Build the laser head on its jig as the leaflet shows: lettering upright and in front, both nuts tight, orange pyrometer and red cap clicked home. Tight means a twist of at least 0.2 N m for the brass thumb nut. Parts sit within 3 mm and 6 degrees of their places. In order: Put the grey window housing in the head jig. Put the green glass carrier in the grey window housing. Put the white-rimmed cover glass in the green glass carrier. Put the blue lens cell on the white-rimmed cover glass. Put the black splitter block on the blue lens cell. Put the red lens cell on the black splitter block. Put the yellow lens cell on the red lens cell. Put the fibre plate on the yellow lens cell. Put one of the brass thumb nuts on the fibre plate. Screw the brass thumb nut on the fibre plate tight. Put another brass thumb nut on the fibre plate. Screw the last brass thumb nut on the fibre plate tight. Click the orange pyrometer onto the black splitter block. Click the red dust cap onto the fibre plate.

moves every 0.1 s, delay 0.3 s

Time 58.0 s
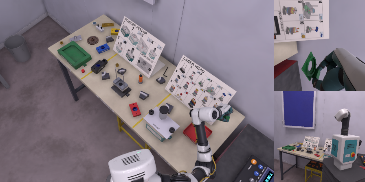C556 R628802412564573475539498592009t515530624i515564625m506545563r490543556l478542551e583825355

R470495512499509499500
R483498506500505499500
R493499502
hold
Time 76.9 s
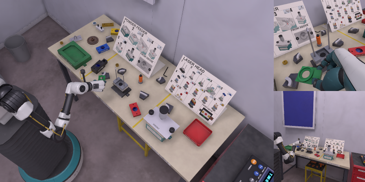C556 R442838496503572570600501495009t516530624i516565625m507545564r490543557l478541552e381841400

R508500491500519499500
R508504490500519500500
R508511490500519500500
R508520491500519500500t500509497i501490497
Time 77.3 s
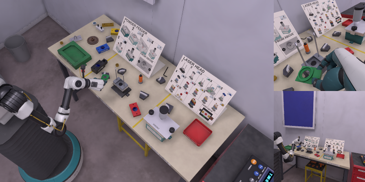C556 R447832491523572565594500467008t516531624i516565625m507545563r490543556l478542551e376844412

R507525492500518500500t501511497i502488497
R506524492499516499500t501506498i501493498
R505521493499513499500t501506499i501494499
R504517495500510500500i500494498m500500501r500500501
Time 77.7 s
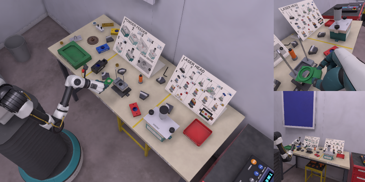C556 R450837487537572559584501446009t516531624i515565625m507545563r490543556l478542551e372845417

R503510497500507500500l501499501
R501502499500503500500
R499498500
hold
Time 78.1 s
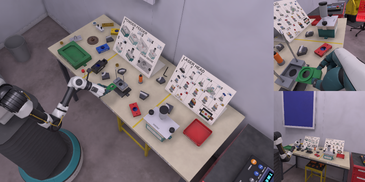C556 R454846484548572550572500431010t516530625i515565625m507545563r490543556l478542551e369846420

hold
hold
R501504501502497498500
R503510501504495496500
R504513500504494495500
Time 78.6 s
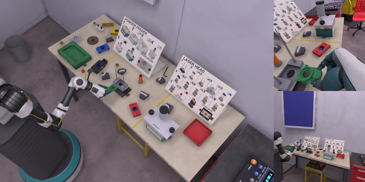C556 R454847484549572549571500429010t516530625i515565625m507545564r490543557l479541552e368846420

R504511500504494496500
R502509500504495497500
R501506500503496497500
R500503500
